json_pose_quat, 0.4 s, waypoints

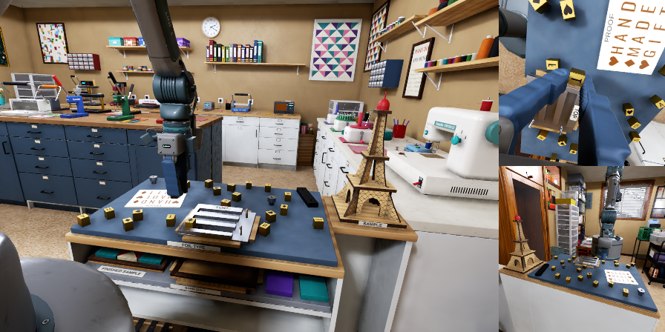R 508 127 85, -1 -1 -100, 97 25 -1, 21. Base. Camera 11 -259 340, 89 35 -30, 38 -92 3
{"arm": {"position": [0.508, 0.127, 0.085], "rotation": [0.000, -0.612, -0.791, 0.004], "gripper": 0.021}, "base": [0.000, 0.000, 0.000]}

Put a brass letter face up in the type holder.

{"arm": {"position": [0.473, 0.053, 0.088], "rotation": [0.021, -0.619, -0.785, 0.028], "gripper": 0.020}}
